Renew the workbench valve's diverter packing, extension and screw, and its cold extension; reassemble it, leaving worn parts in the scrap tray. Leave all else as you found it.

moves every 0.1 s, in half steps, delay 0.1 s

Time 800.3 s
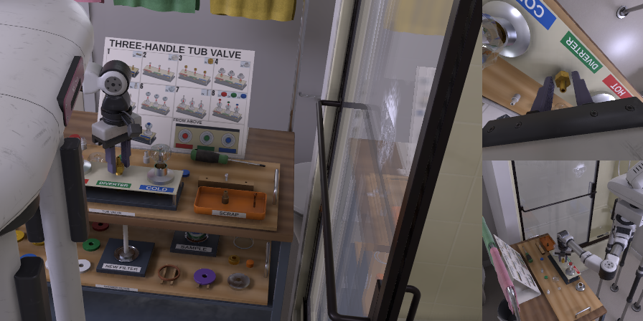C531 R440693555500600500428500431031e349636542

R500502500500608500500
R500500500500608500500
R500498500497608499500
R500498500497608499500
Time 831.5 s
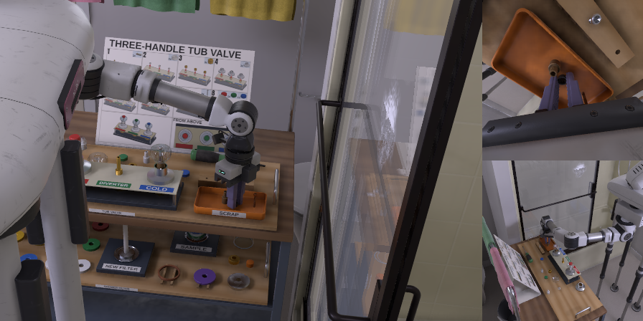C531 R510709546500600500565500576014e421631552

hold
R500500500500500500510
hold
R500500500
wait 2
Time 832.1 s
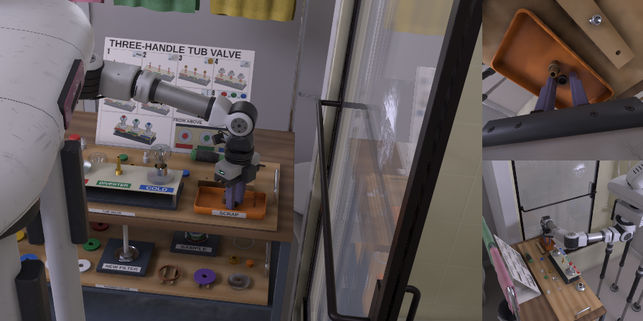C531 R510709546500600500565500576024e421631552

hold
R500474500
R500448500
R499422498e493466499
R499406498e490462498
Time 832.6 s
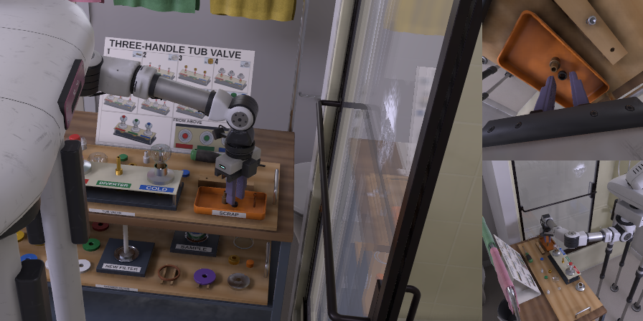C531 R510703546500600500565500576024e421628552

R497398499e491452495
R492400502
R471408510
R448422521
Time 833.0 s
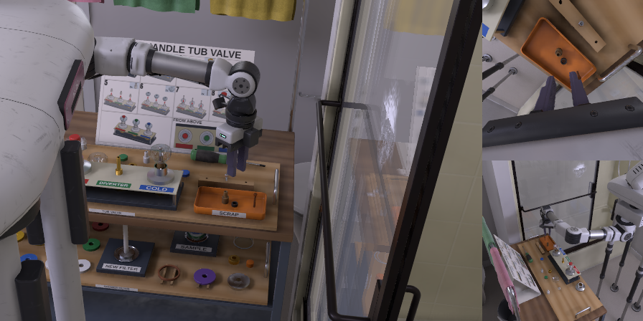C531 R509682546500600500565500576024e418619551

R425448528
R411474533
R406494535
R404502536
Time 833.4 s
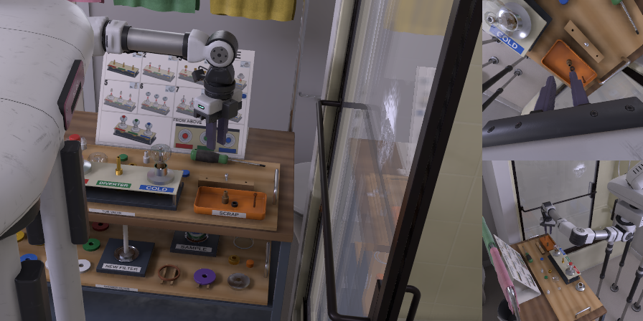C531 R495670551500600500565500576024e403612552

R402506537
R402506537500500500503e409508491
R402506537e409512487
R404506536e412506481
